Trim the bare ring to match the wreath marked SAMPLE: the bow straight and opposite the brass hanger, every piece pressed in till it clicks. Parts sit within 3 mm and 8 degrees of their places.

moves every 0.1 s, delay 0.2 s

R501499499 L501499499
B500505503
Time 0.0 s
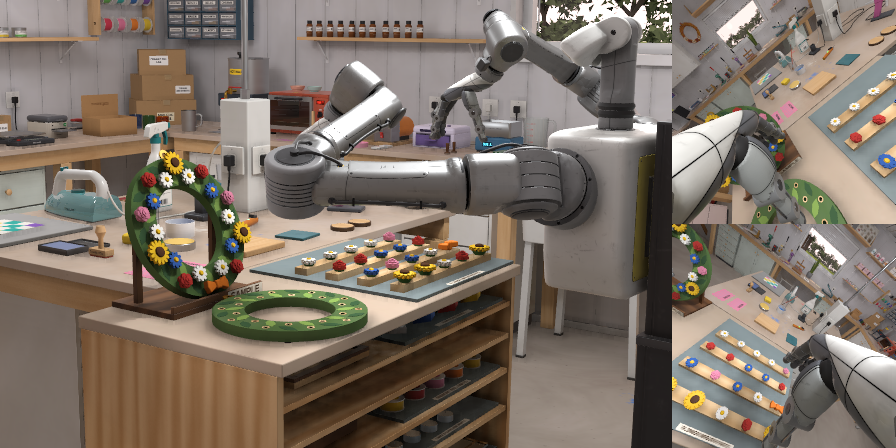C510 R571556832500600500424500565104t509490633i525612635m507613635r489613631e661534857 L494575774500600500576500435104t509510633i525388635m507387635r489387631e485559680

B499517510
B499532518
B498545524
B498551528
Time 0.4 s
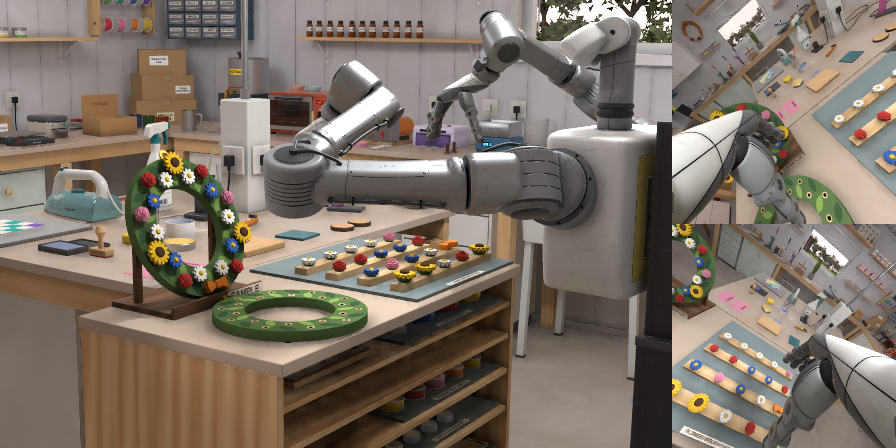C510 R567556828500600499423500564104t509490633i525612635m507613635r489613631e657534855 L491575769500600499577500436104t509510633i525388635m507387635r489387631e483559675

B498549528
B498541524
B499528516
B500512507
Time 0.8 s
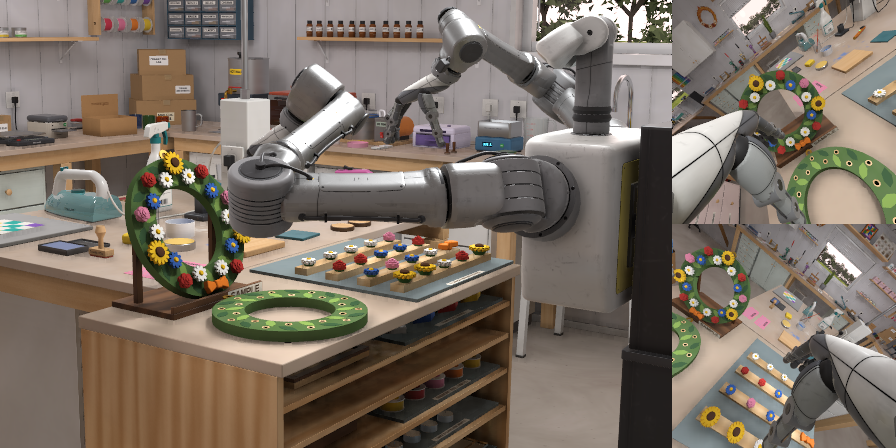C510 R542555802501600500418500557104t509490633i525612635m507613635r489613631e632534840 L471575737501600500582500443104t509510633i525388635m507387635r489387631e474559646

hold
hold
hold
hold
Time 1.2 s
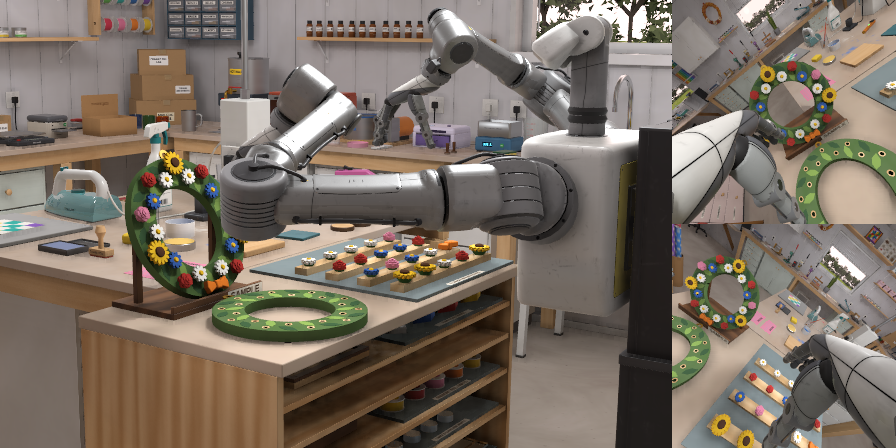C510 R538556799500600500417500556104t509490633i525612635m507613635r489613631e625534834 L469575732500600500583500444104t509510633i525388635m507387635r489387631e471559637

hold
hold
hold
hold
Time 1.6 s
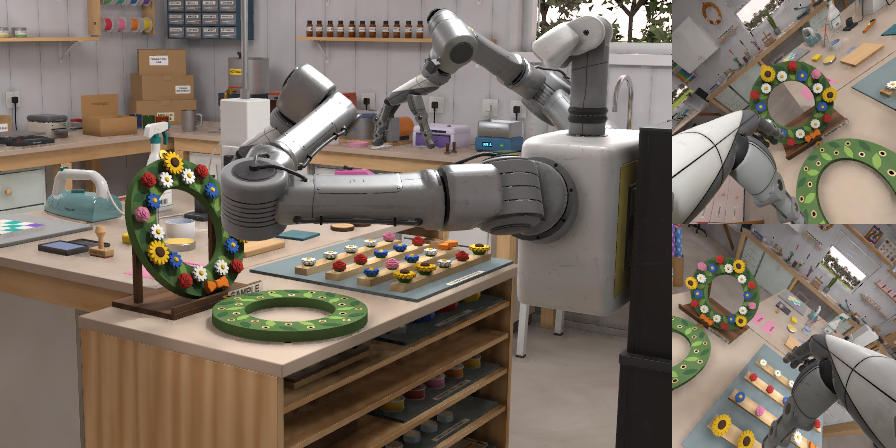C510 R538555798500600500417500555104t509490633i525612635m507613635r489613631e624534834 L468575731500600500583500445104t509510633i525388635m507387635r489387631e471559637

hold
hold
Rr500499500
Rr499479500
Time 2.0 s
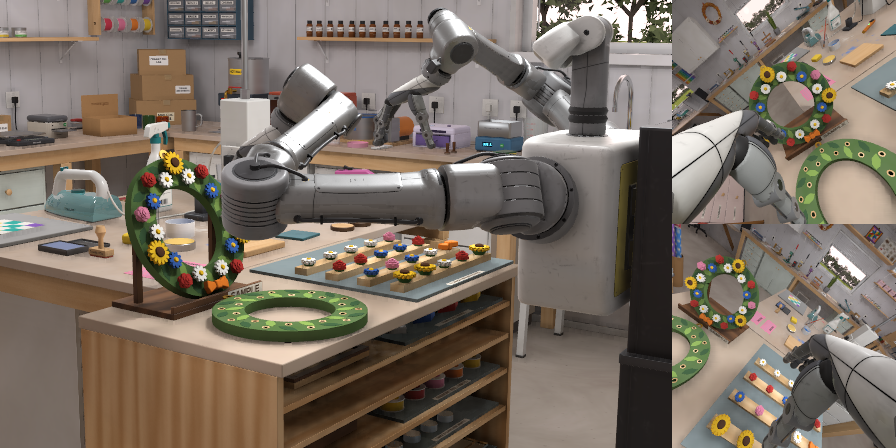C510 R538556798500600500417500556104t509490633i525612635m507613635r489613631e624534834 L468575731500600500583500444104t509510633i525388635m507387635r489387631e471559637

Ri501500500r499445485
Rr500438458
Rr501460444
Rr502487460
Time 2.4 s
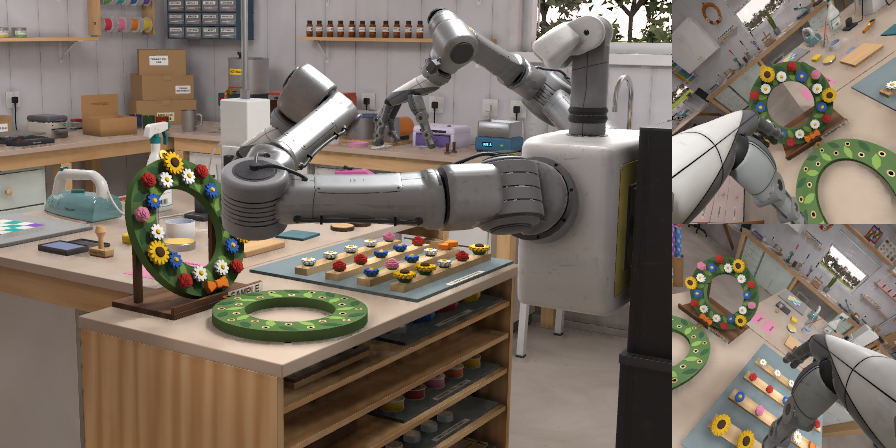C510 R538556798500600500417500556104t509490633i525612635m507613635r487568623e624534834 L468575731500600500583500444104t509510633i525388635m507387635r489387631e471559637

Rr501499483
hold
Rt501504501i500498501m500498500 L500499498
Rt501507501i500494501m500495500r500500499 L498498490
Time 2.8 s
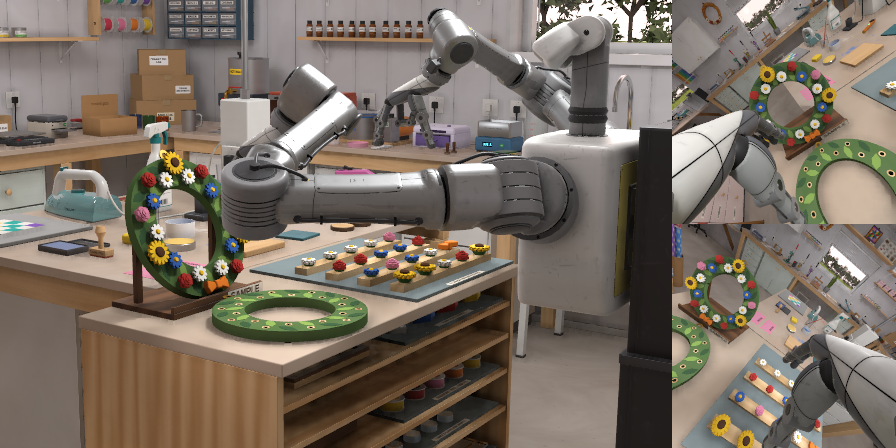C510 R538556798500600500417500556104t509490633i526612635m507613635r489543572e624534834 L468575731500600500583500444104t509510633i525388635m507387635r489387631e471559637

Rt501509500i500491500m500492500 L495496480
Rt502509500i500493499m500490500 L491495468
Rt502510500i500496498m500490500 L487493458
Rt502510500i500495499m500490500 L485492452
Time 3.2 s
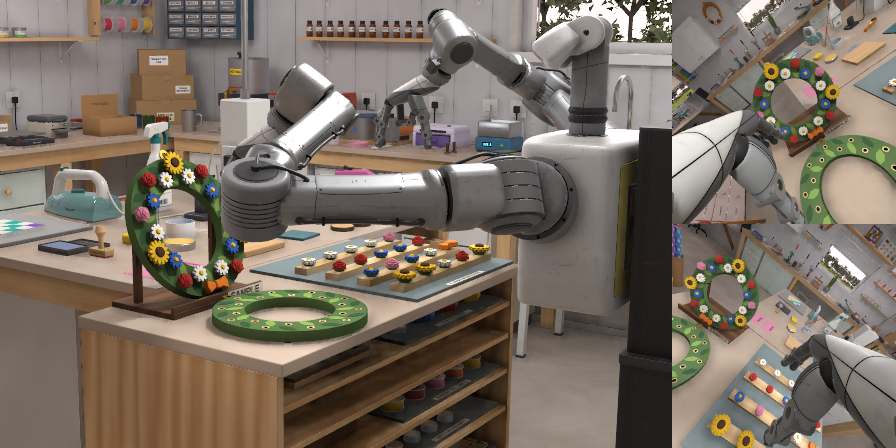C510 R538556798500600500417500556092t510497634i526604637m506607635r489543571e624534834 L467575727500600500583500444104t509510633i525388635m507387635r489387631e471559632

Rt502510500i500492500m500490500 L484492450
Rt502510500i500490500m500489500 L484492450
Rt502510500i500490500m500489500 L484492450
Rt502510500i500490500m500489500 L484492450
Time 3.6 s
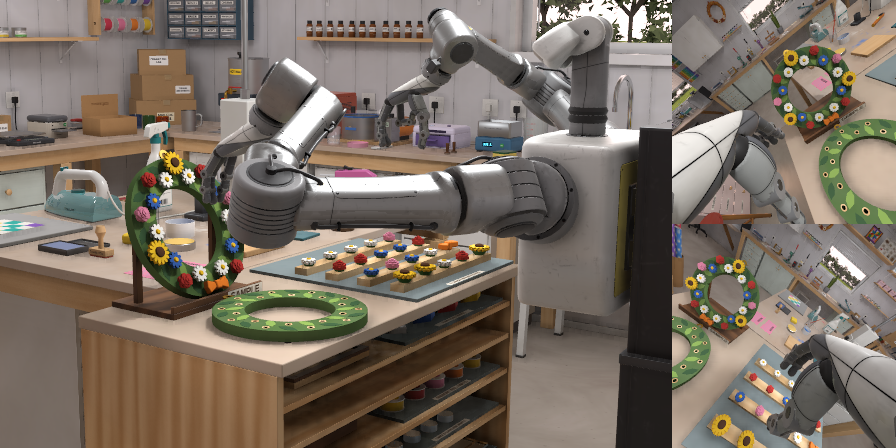C510 R538555798500600500417500556065t512512634i526594635m506592635r489543571e624534834 L459571705500600500583500444104t509510633i525388635m507387635r489387631e476557611

Rt501509500i500490500m500490500 L484491449
Rt500503500i500489500m500495500 L484491449
Rt500502500i500495500m500496500 L485492450
Rt500502500i500496500 L485492450e540468465
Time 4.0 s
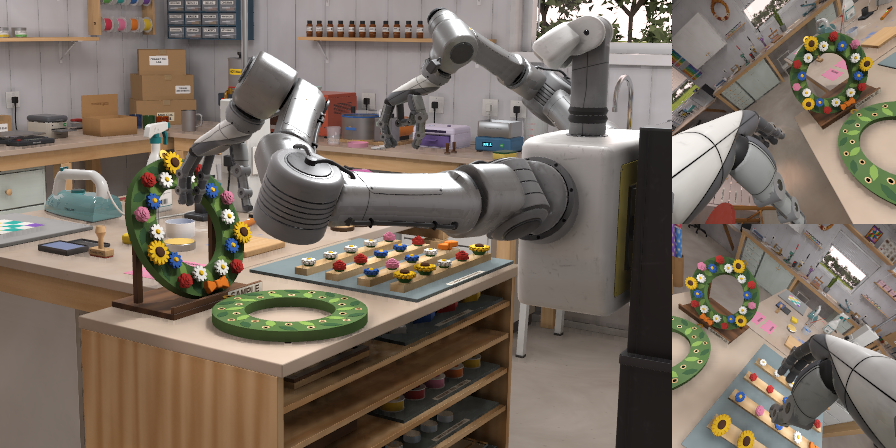C510 R538555798500600500417500556040t514524634i526581635m506578635r489543571e624534834 L452568683500600500583500444104t509510633i525388635m506387635r489387631e488551589

Rt500509498i500496499m500495498r500500499 L485492450e544459471
Rt500499500i500499500m500499500r500501500 L485492452e545454479
Rt500502500i500499500m500499500r500500501 L487492457e540455489
Rt501513497i499493499m500494498r500500498 L491493468
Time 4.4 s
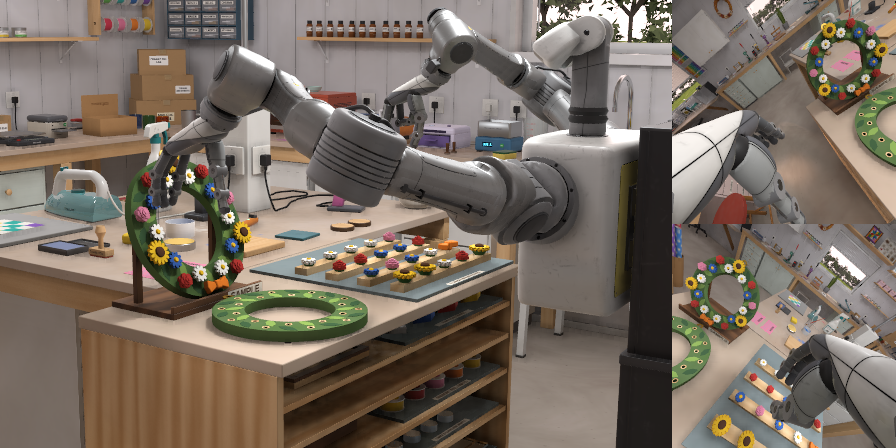C510 R538555798500600500417500556029t515529633i526574635m506574634r489543571e624534834 L444565661500600500583500444104t509510633i525388635m506387635r489387631e507536573

Rt500499500i500501500m500501500r500499500 L495496480
Rt499495501i500503501 L498498491
Rr500500501
hold
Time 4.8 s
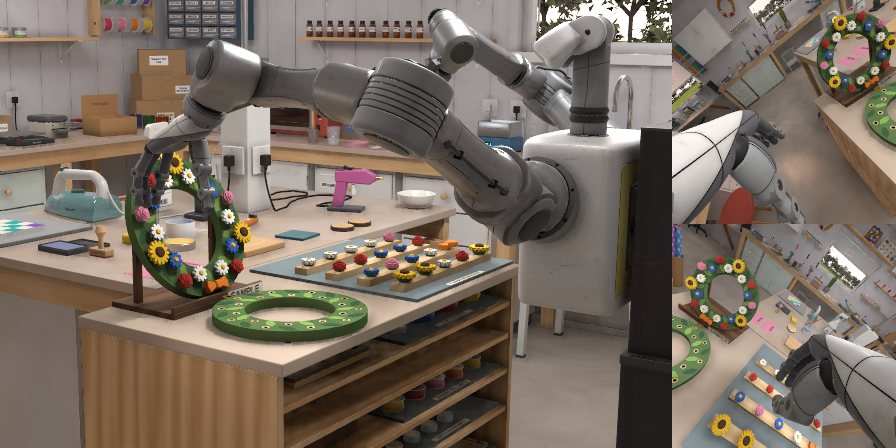C510 R538555798500600500417500556025t515531633i525573635m506573634r489543571e624534834 L440563650500600500583500444104t509510633i525388635m506387635r489387631e520520570

hold
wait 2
R502499500 L502499500
R503499500 L503499499
hold
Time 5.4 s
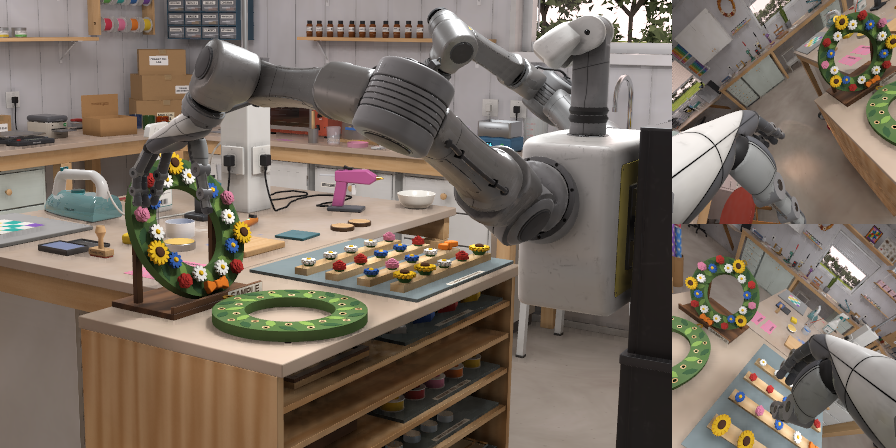C510 R538555798500600500417500556033t515526634i525575636m506575635r489543571e624534834 L440563649500600500583500444104t509510633i525388635m506387635r489387631e521520569

L503498500
hold
hold
hold
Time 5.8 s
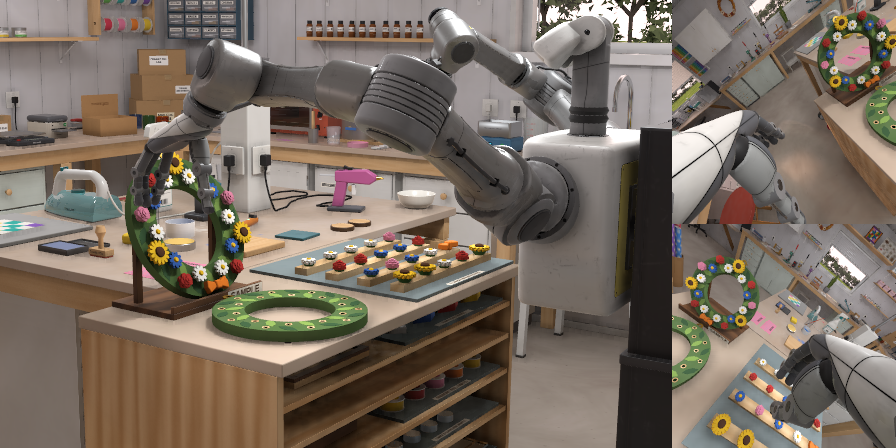C510 R538555798500600500417500556033t515526634i525575636m506575635r489543571e624534834 L440563649500600500583500444104t509510633i525388635m506387635r489387631e521519569

R501500497498500500500
R501502491494499501500
R501505485488499502500e504507502
R501506480483499502500e505508502
R501504474478500502500e505511503
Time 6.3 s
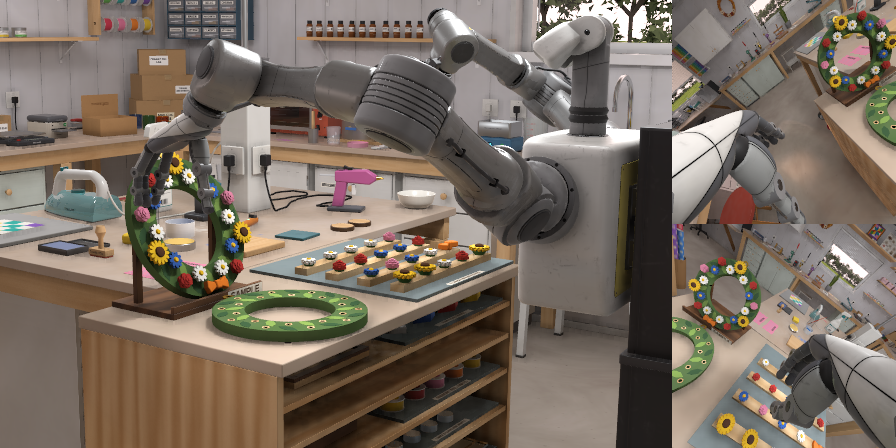C510 R538556796500600496417502555033t515526634i525575636m506575635r489543571e624535834 L440563649500600500583500444104t509510633i525388635m506387635r489387631e521519569

R501501468472501503500e506514503
R501496464466502503500e509517504
R502489463461504502500e511519504
R502479465455507500500e514520504
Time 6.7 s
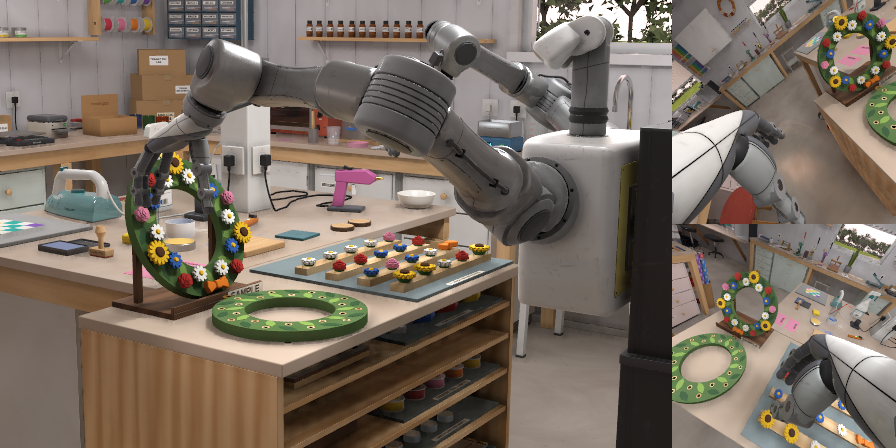C510 R537558783496593465416516552033t515526634i525575636m506575635r489543571e627539835 L440563649500600500583500444104t509510633i525388635m506387635r489387631e521520569

R500468470449510498500e515520503
R497457480445513496500e516523503
R494449494441516493500e517524502
R492444510437519489500e520523501
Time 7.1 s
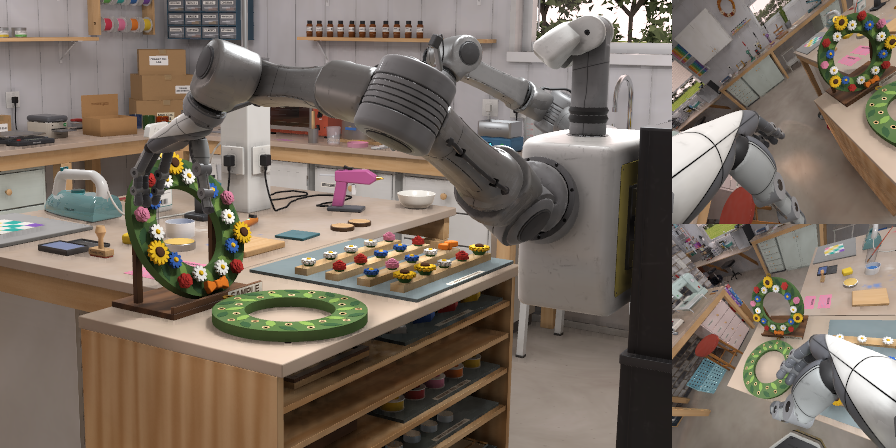C510 R537550768490562422420542543033t515526634i525575636m506575635r489543571e632546837 L440563649500600500583500444104t509510633i525388635m506387635r489387631e521519569

R490444526434520483500e523517500
R489450541431519477500e523515499
R488461553430518473500e523513498
R486476564428517470500e523512497
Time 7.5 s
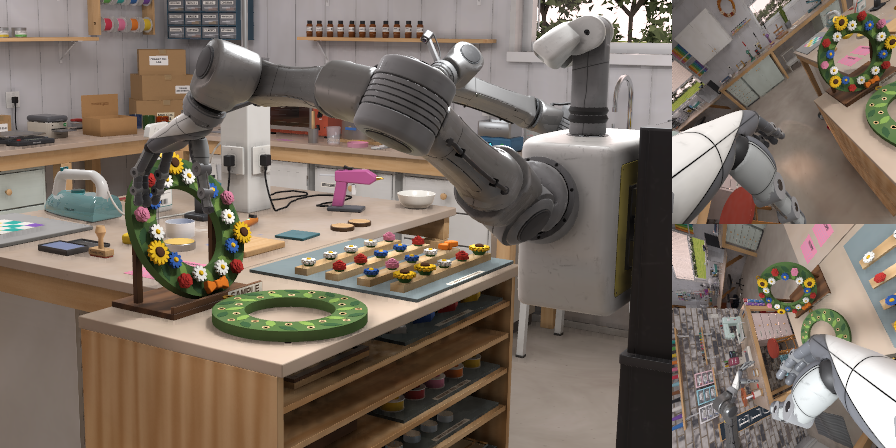C510 R532521769465473410438579500033t515526634i525575636m506575635r489543571e641554837 L440563649500600500583500444104t509510633i525388635m506387635r489387631e521519569

R485494571427516468500
R486514575427516467500
R488533578427517467500
R494551582428520468500
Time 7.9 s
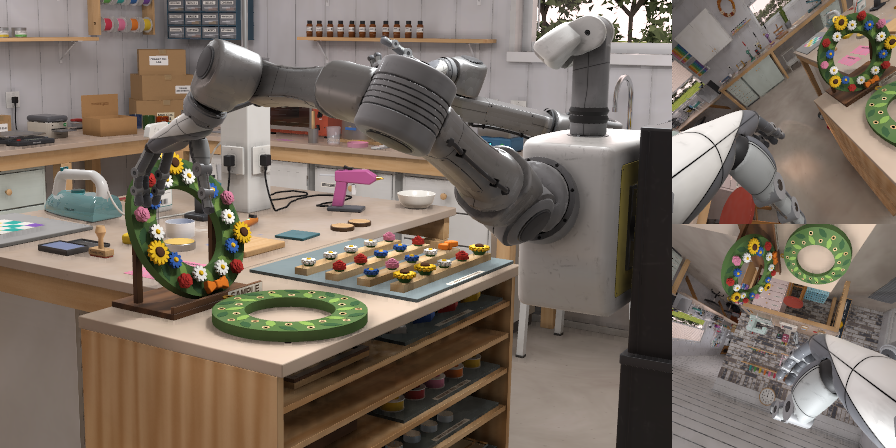C510 R524509798426436481464562431033t515526634i525575636m506575635r489543571e651557836 L440563649500600500583500444104t509510633i525388635m506387635r489387631e521520569

R503566584430525470500
R516576586431531471500e522492493
R531580581435535473500e521487492
R544579569440537476500e519486492 Le498501500
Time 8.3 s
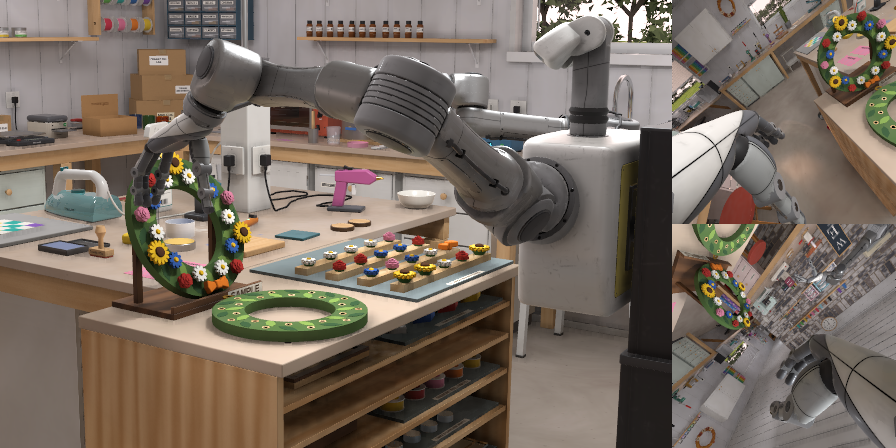C510 R521532836413497549451488413033t515526634i525575636m506575635r489543571e661557833 L440563649500600500583500444104t509510633i525388635m506387635r489387631e521520569

R552574554446538478500e515486493
R556564539453537481500e514486493 L501499499
R556556526459536483500
R552545516466532485500
